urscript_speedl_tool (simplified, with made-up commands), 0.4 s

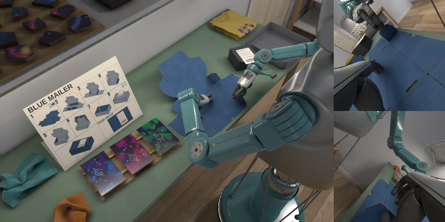R 337 1022 913, -26 93 -27, -64 -38 -67, 27, tips 15 18 106, 16 78 108, 6 43 74. L 160 1080 883, -8 99 11, -70 2 -72, 96, tips 15 37 105, 21 -130 107, 4 -130 108. Base. Camera 1856, 1 77 63, 100 -1 0

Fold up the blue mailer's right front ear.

right: speedl(in_tool([-0.001, 0.048, 0.071, -0.04, 0.00, 0.00]), a=5)
right: rq_move(178)
right: set_thumb([0.000, -0.003, 0.003])
right: set_index([0.000, 0.000, 0.000])
right: set_middle([0.000, 0.000, 0.000])
left: speedl(in_tool([0.000, 0.000, 0.000, 0.00, 0.00, 0.00]), a=5)
left: rq_move(0)
left: set_thumb([0.002, -0.001, 0.002])
left: set_index([0.000, 0.000, 0.000])
left: set_middle([0.000, 0.000, 0.000])
set_base([0.000, 0.000, 0.000])
